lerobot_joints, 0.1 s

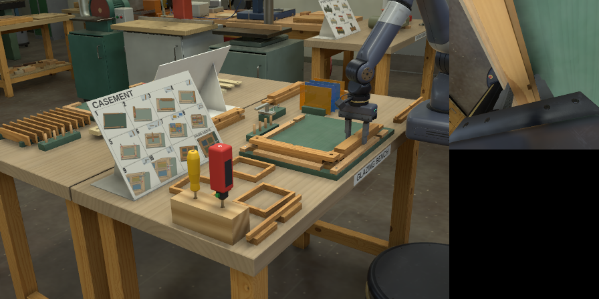R joints -58 41 104 0 35 148, 263 325 45, 0 -1 -100, 100 0 0, 45. Torso joints 571. Base. Camera -347 1777 642, 58 -72 -38, -79 -61 -4
{"j1.pos": -58.1, "j2.pos": 40.8, "j3.pos": 104.2, "j4.pos": -0.3, "j5.pos": 35.3, "j6.pos": 148.3, "grip.pos": 41, "t1.pos": 570.6, "forward.pos": 0.0, "left.pos": 0.0, "turn_left.pos": 0.0}

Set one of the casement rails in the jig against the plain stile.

{"j1.pos": -59.1, "j2.pos": 42.1, "j3.pos": 101.5, "j4.pos": 0.3, "j5.pos": 36.7, "j6.pos": 148.8, "grip.pos": 32, "t1.pos": 570.5, "forward.pos": 0.1, "left.pos": 0.2, "turn_left.pos": 0.0}
